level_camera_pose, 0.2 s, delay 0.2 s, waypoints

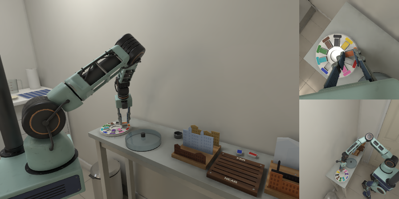R -181 446 1076, -8 95 30, 96 0 28, 33. Base. Camera 504, -1 28 96, 100 4 0
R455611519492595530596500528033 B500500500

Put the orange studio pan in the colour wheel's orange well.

R455613519492595530596500527027 B501500500
